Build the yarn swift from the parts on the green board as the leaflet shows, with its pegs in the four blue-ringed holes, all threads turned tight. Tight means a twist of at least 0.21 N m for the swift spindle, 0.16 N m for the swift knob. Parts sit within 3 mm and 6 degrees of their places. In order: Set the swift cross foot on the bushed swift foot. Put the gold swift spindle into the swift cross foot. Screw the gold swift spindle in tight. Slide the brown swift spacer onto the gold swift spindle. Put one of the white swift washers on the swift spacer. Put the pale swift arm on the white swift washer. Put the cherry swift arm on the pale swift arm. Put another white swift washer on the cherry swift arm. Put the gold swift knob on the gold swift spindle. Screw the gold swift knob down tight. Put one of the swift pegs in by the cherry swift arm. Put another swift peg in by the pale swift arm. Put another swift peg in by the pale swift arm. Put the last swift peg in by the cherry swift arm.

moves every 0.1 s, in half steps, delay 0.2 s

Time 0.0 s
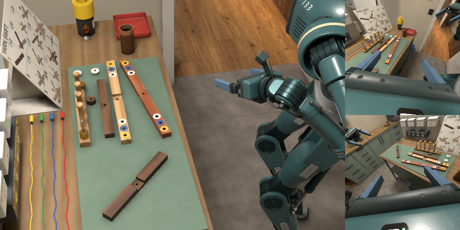C543 R541725636451542424416501554110e596763710 L541727525448539576585511552110e626755473

hold
B502501503
B506503512
B512506524
B518510537
B524513548
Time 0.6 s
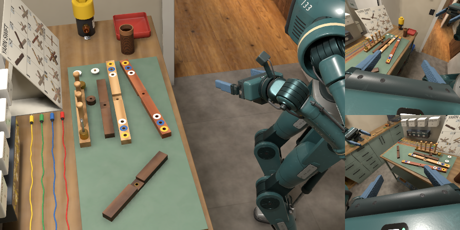C543 R539725634453542422415501552110e593763709 L542727523447539575584511554110e626755473

B529516557
B533519566
B535521572
B537522577
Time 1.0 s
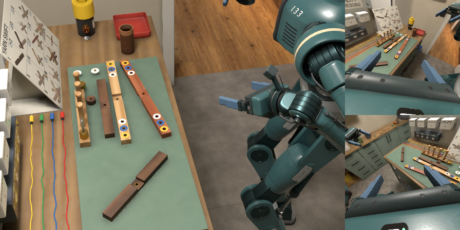C543 R523725615465542416408501539110e569763699 L542727506436539566575511565110e633755470

B538522579
B538523580
B537522577
B536522575
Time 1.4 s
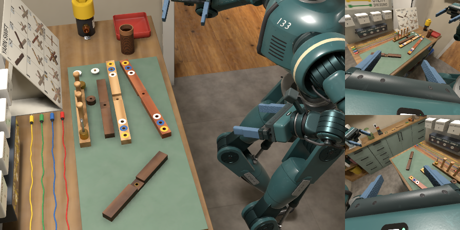C543 R504726583485543411401501517110e530763676 L547727481423539550558511581110e644755466

B534520569
B530517560
B526514552
B520511542
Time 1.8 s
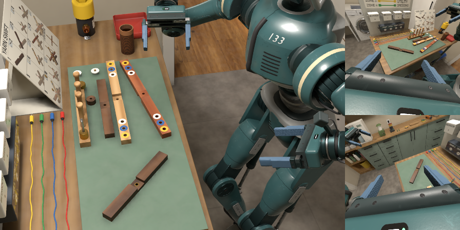C543 R493726549504543410400501496110e499763645 L557727459414539533540511591110e655755465

B515508531
B509505518
hold
hold
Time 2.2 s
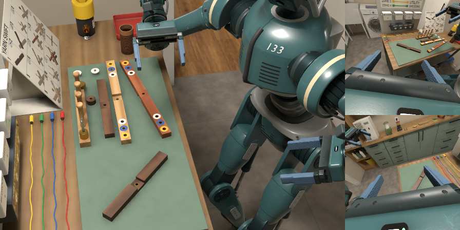C543 R491726531514543411401501485110e484763624 L564727449411539523529511595110e662755466

hold
hold
hold
R487514513504500502460
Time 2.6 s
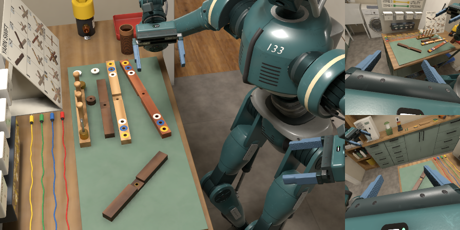C543 R491725531515542411401501484110e483763622 L565727449411539522529511595110e662755466

R475532529506500501460
R459550545510498501460
R450564556514498502460
R444570561517498504460
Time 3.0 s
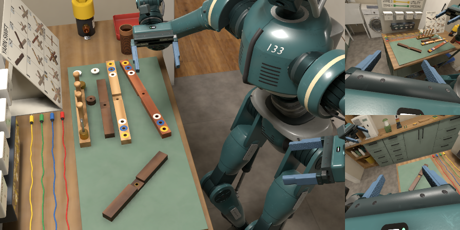C543 R487730534515545412401501484097e485764626 L565727448411539522529511595110e662755466

R443570563517500504460e539512546
R443570563514500502462
R443572563516498502500
R443570563517498504500
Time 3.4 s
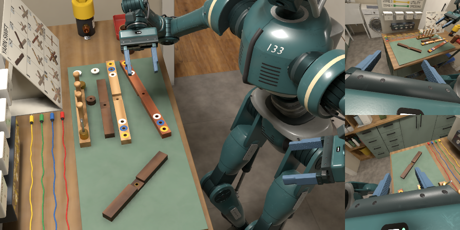C543 R476744548514555418401500483061e493767637 L565727448411539522529511595110e662755466

R443570565517500504500
R443572565517500504500
R443572563517498504500
R443570563517498504500e508494513
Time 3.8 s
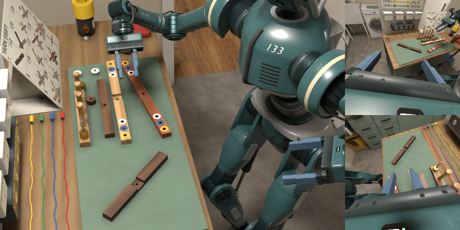C543 R464759561514564425402500482036e499767644 L565727448411539522529511595110e662755466

R443570563517500504500e503492510
R443570565517500504500e499490510
R443570565516500502500e495486509
R444568561516498502500e490486503
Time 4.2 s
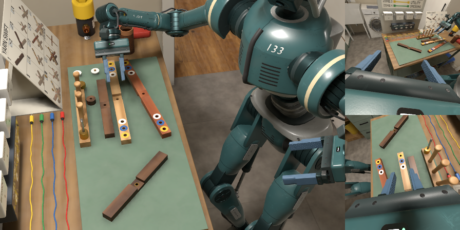C543 R452774575513573433402500480036e502766648 L565727448411539522529511595110e662755466

R448562558517498504500e488488499
R459550545512500503500e490492499
R471534531508500503500
R484520518
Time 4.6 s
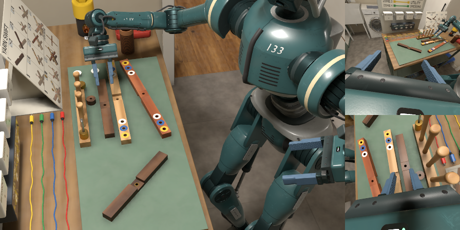C543 R440788588513580441402500479036e500763649 L565727448411539522529511595110e662755466

R491510509
R496504504502502500500
hold
R500500500
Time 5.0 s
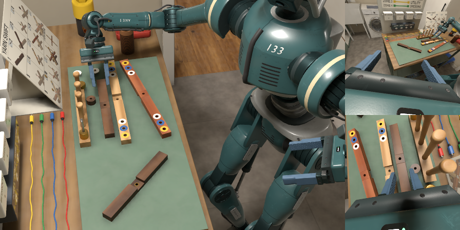C543 R437792591512582443402500479036e499763648 L565727448411539522529511595110e662755466

hold
hold
R502514502500498502500
R505530506502498502500
R505542506
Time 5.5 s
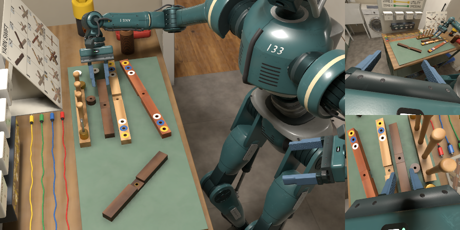C543 R437792592512582444402500479036e499762649 L565727448411539522529511595110e662755466

R502544502
R500536500
R500528500
R500518500
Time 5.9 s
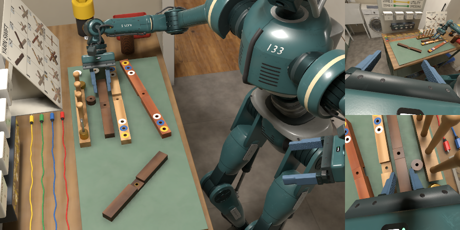C543 R438801592512583445402500478036e501764649 L565727448411539522529511595110e662755466

R500512500
hold
hold
R500500500500500500464
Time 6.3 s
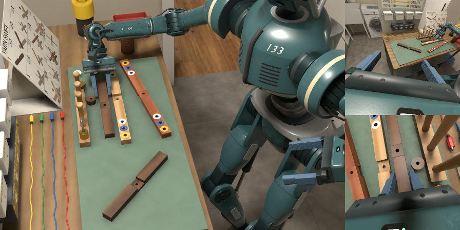C543 R438804592512583445402500478036e501766648 L565727448411539522529511595110e662755466

hold
hold
hold
hold
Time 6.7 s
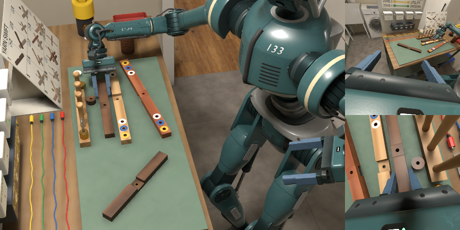C543 R438804592512583445402500478031e501766648 L565727448411539522529511595110e662755466

hold
R500480500
R500460498
R503434490500496500500e486484500
R507420473500492500500e477484493
R514426442498486500500e467488477
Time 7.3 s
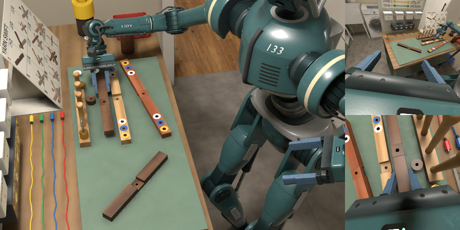C543 R438799592512583445402500478031e501764649 L565727448411539522529511595110e662755466

R523446415498480500500e459498460
R527472398500474500500e457508442
R526490392500472500500e458512434
R526496390498474498500e459500436
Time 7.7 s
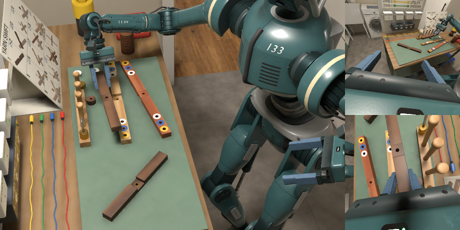C543 R441786578518583447406500467031e494762644 L565727448411539522529511595110e662755466

R528498390498474498500e460498432
R528498390498474500500e465504421
R528498390498472500500e465498417
R526498392500474500500e465486419
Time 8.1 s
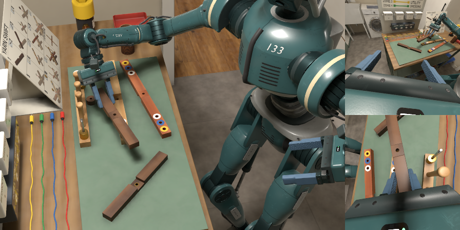C543 R447785555529583452414501448031e486763630 L565727448411539522529511595110e662754466

R526498392500474500500
R526498392498474500500
R526498392498474500500
R526498392500474500500
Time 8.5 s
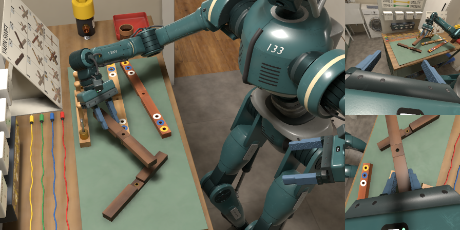C543 R453785532539583459426501432031e478761612 L565727448411539522529511595110e662755466

R526502394500474500500
R522520407498478500500
R518540426498482500500
R509550455500490500500
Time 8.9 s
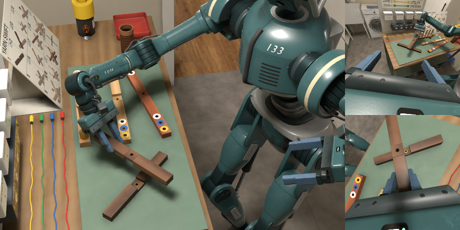C543 R458786510546582467441501419031e476757589 L565727448411539522529511595110e662755466

R504546481500496500500
R502534496
R500520500
hold
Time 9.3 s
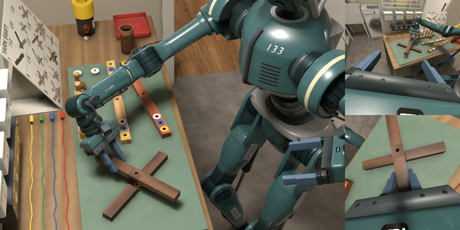C543 R460796502548582471446501416031e478755577 L565727448411539522529511595110e662755466

R500502500
hold
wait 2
R502500502503500508500
R504502504506500513500
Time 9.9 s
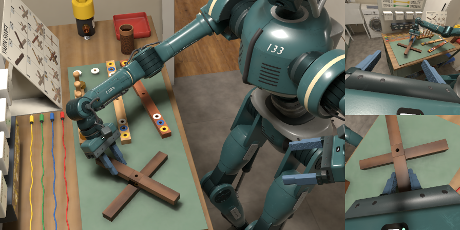C543 R460797502548582470446501416031e479756577 L565727448411539522529511595110e662755466

R504504504505500509500
R500506502
R496504500
R494502503
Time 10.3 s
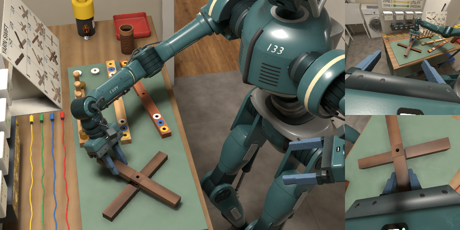C543 R461798502543586473446500416031e479757579 L565727448411539522529511595110e662755466

R496504502503502494500
R496510502507502487500
R498514500508500483500
R498514500508500483500
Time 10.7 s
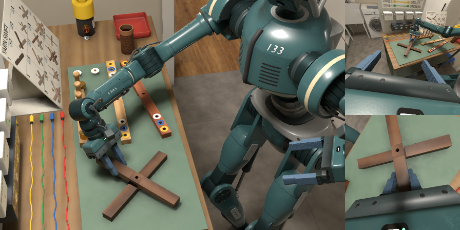C543 R460799502545585474446503416031e479756578 L565727448411539522529511595110e662755466

R498510500505500489500
R498508500
R498506496
R495504494
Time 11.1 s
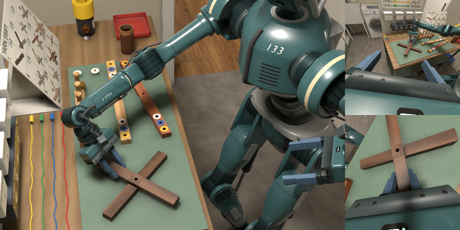C543 R460802503554581478447513416031e480752571 L565727448411539522529511595110e662755466

R495506494498502502500
R498506498492502505500
R498510498487502510500
R500510498483502512500
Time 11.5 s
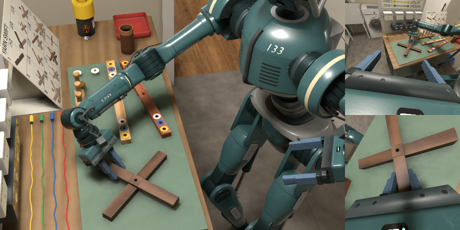C543 R460803502554581477447511416031e480751569 L565727448411539522529511595110e662755466

R500510498489502507500e505528526
R500508500e507514505
hold
R500502500
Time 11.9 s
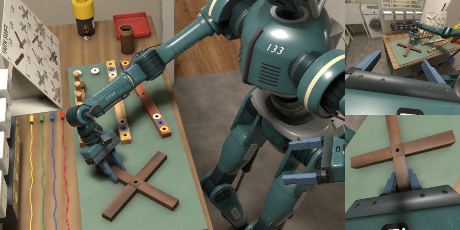C543 R460805502548582469446500416031e480758576 L565727448411539522529511595110e662755466

hold
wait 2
R500502500500500500510
R500502500500500500505
hold
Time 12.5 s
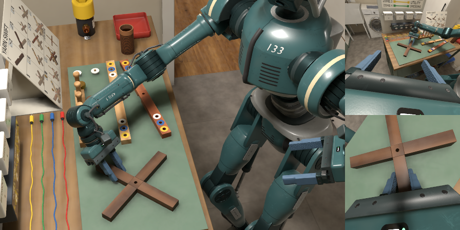C543 R460805502548582469446500416033e481758576 L565727448411539522529511595110e662755466

hold
hold
hold
hold
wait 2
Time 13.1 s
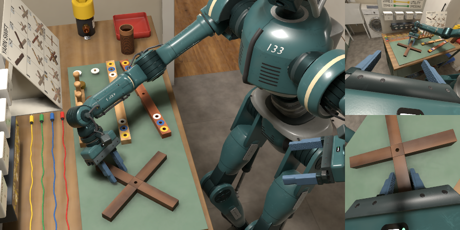C543 R460805502548582469446500416037e481758576 L565727448411539522529511595110e662755466

hold
R500480500
R500460500
R500450500
R500456502
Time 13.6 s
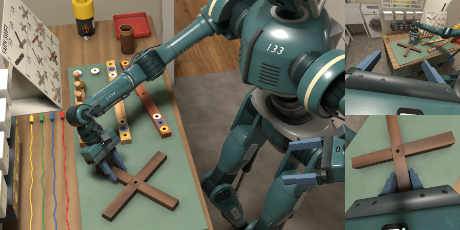C543 R460803502548582469446500416036e480758576 L565727448411539522529511595110e662755466

R500468500
R500482500
hold
R500498500
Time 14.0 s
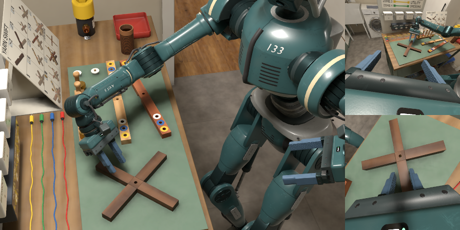C543 R459795502548582469446500416036e479755577 L565727448411539522529511595110e662755466

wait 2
B500502496
B501507485
B503515469
B505523454
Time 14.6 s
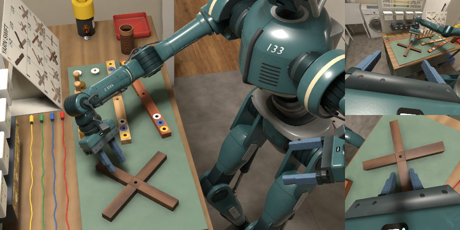C543 R459794502548582469446500416036e479755577 L564727448411539523529511595110e662755465

B507529443
B508532436
B508532435
R500500500 B507530439
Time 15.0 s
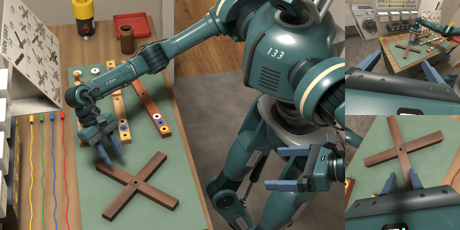C543 R456794509544582463436500423036e484755582 L554727443414539533540511591110e653755448

B506526448
B505519460
B503512475
hold
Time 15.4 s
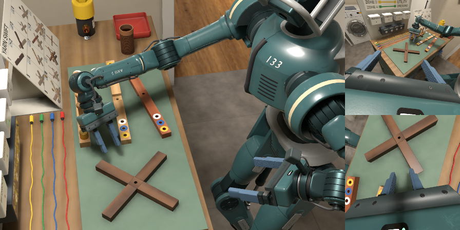C543 R453794520537582456423500436036e494755587 L538727438422539548556511582110e636755425

hold
hold
hold
hold
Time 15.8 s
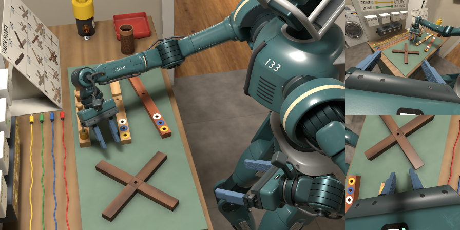C543 R453794523535582455420500439036e496755588 L533727437424539552560511580110e631755420

hold
hold
R498480500502508498500
R494464503504518496505
R491460505505528493500
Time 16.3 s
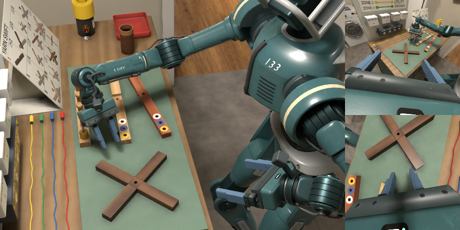C543 R453794523535582455421500439036e496755588 L533727437424539551559511580110e631755420

R491468505507534491500
R488474503507536491500
R488480503507538491500
R489484505507538491500
